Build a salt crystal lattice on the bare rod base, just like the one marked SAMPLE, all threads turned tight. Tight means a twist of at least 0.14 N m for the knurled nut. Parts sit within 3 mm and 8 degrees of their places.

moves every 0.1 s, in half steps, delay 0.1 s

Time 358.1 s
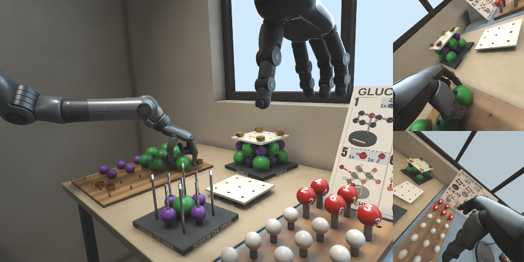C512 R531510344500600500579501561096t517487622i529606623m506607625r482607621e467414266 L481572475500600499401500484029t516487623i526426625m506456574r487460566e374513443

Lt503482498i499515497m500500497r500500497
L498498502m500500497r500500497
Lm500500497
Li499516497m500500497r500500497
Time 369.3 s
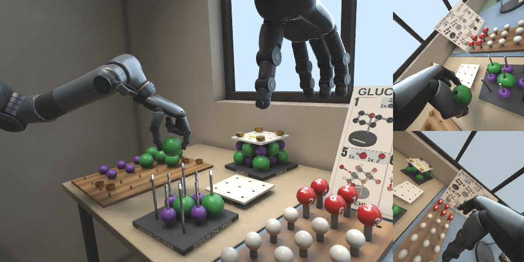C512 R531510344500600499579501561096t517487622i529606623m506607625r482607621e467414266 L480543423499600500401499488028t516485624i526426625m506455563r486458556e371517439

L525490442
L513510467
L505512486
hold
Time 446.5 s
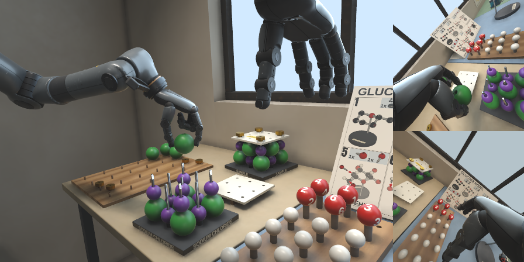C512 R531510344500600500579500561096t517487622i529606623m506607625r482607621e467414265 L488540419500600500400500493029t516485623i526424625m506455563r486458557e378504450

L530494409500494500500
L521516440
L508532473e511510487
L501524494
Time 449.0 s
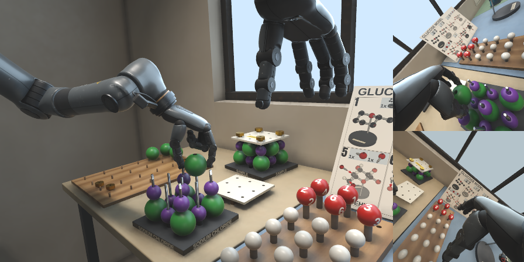C512 R531510344500600500579500561096t517487622i529606623m506607625r482607621e467414266 L494550402500600500401500489029t516485623i526424625m506455563r486458557e389510440

L500546500t500501500i500499500
L500530498t500501500i500499500
Lt500502500i500498500
L498500500t500502500i500498500
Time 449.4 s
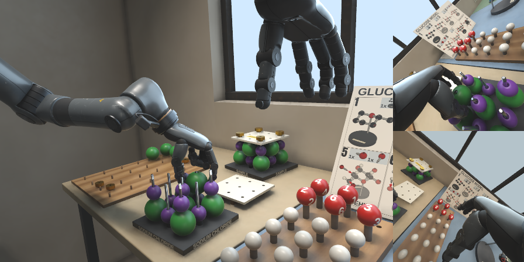C512 R531510344500600500579501561096t517487622i529606623m506607625r482607621e467414266 L494560402500600500401500489032t516487624i526422625m506455563r486458557e388513437

Lt500504500i500495500m500500502r500501501
Lt500502500i500497500m500500506r500501505
Lm500502507r500501505
L500496500m500501507r500501506
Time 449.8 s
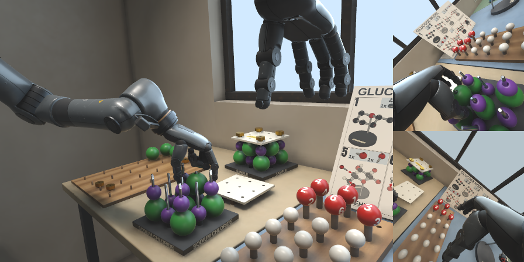C512 R531510344500600500579500561096t517487622i529606623m506607625r482607621e467414266 L494560402500600500401500489036t516490624i527418625m506455566r487459559e387513437

L500480502m500500505r500501505
L501462506t501500500m500499504
L496440520r500500502e500474526
L491426539r500500501
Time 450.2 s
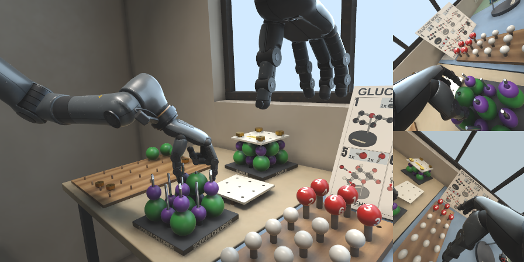C512 R531510344500600500579501561096t517487622i529606623m506607625r482607621e467414266 L494556403500600500401500489036t516490624i527418625m506456573r487460566e388512439

L486442569
L482472592
L479496604500498502500
L479510606
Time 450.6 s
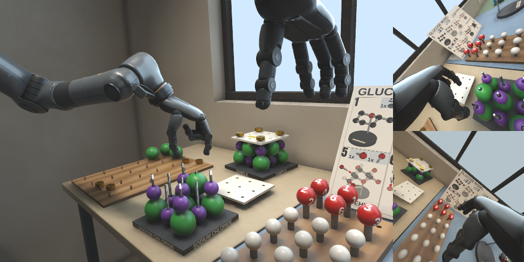C512 R531510344500600500579501561096t517487622i529606623m506607625r482607621e467414266 L491544416500600500401500489036t517490624i527418625m506456574r487460566e383506447

L479518606500498500500
L479518604
L479518606500498500500
L479518606
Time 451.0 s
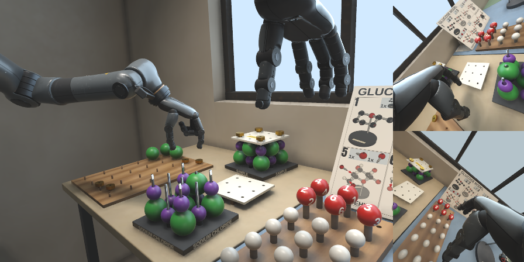C512 R531510344500600500579501561096t517487622i529606623m506607625r482607621e467414266 L487547439500600500401500488036t517490624i527418625m506456574r487460566e374502452

L479516606500498500500e476474520
L479516606e481474518
L479516606500498500500e487478513
L479518604e493482509
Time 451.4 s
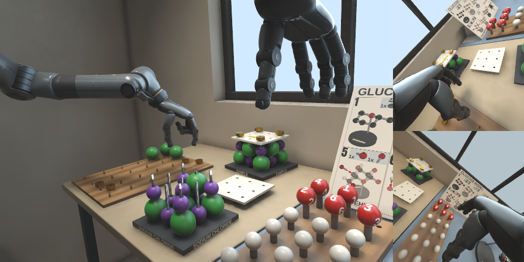C512 R531510344500600500579500561096t517487622i529606623m506607625r482607621e467414266 L482551462500600500401500487036t517490624i527418625m506456574r487460566e369497456

R500500500 L479518604500498498500e501484508
L479516604
L479516606502498500500
L481516604
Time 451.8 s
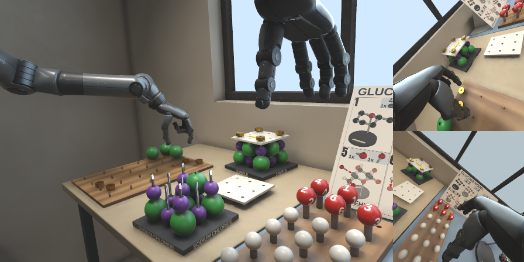C512 R531510344500600500579500561096t517487622i529606623m506607625r482607621e467414266 L478555484500600499401500486036t517490624i527418625m506456574r487460566e369493458

L481516602500498500500
L480518594500496500500
L486524566
L493526535
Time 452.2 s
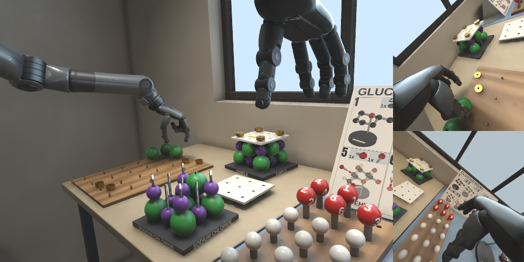C512 R531510344500600500579500561096t517487622i529606623m506607625r482607621e467414266 L473559506500600499401500484036t517490624i527418625m506456574r487460566e376491457

L497518512
hold
hold
hold
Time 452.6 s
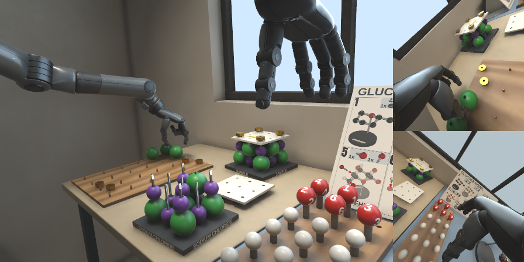C512 R531510344500600500579501561096t517487622i529606623m506607625r482607621e467414266 L472563510500600499401500484036t517490624i527418625m506456574r487460566e380492456

L500520500502500500500
L500538500t500498500i500502500
L500544498t500496500i500504500
L500538500t500496500
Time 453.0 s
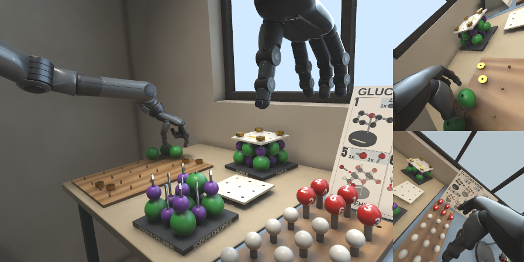C512 R531510344500600500579500561096t517487622i529606623m506607625r482607621e467414266 L472567510500600500401500484036t517490624i527418625m506456574r487460566e382494455

L500524500t500496500i500505500
Lt500496500i500506500
L500498500t500501500i500506499
Lt500498500i500504499
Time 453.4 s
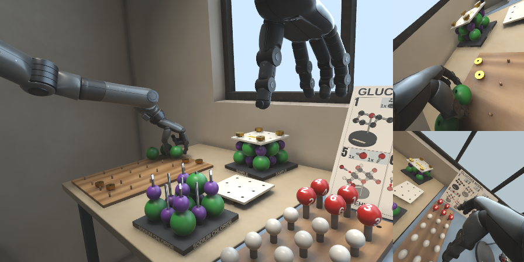C512 R531510344500600500579501561096t517487622i529606623m506607625r482607621e467414266 L472572510500600500401500484030t517486624i526424626m506456574r487460566e385495453

Lt500491499i499509498m500500498r500500498
Lt501483498i499513497m500500497r500500497
L500496500t502482498i499514497m500500497
L500480498t503482498i499516497m500500497r500500497
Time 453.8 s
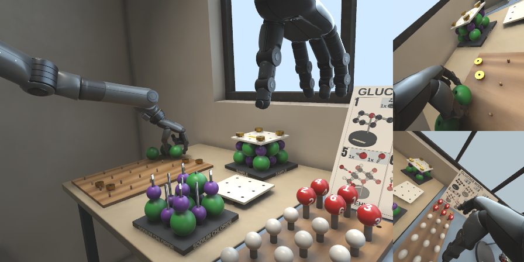C512 R531510344500600500579501561096t517487622i529606623m506607625r482607621e467414266 L472572510500600500401500484028t516486624i526426625m506456573r487460565e385495453

L501462494m500500497r500500497
L505450467500502500500m500500497
L510448435m500500497r500500497e440486521
L514456408
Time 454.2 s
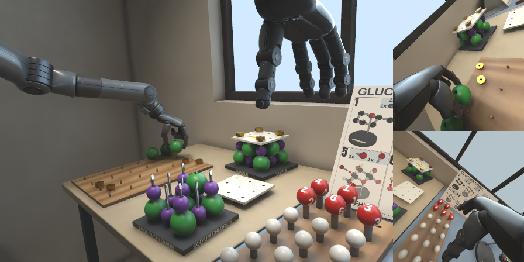C512 R531510344500600499579501561096t517487622i529606623m506607625r482607621e467414266 L473565508500600500401500484027t516485624i526426625m506456569r487460561e379494456

L517468396m500500497r500499497
L518476390498502500500
L521476392m500500497r500499498
L521476392
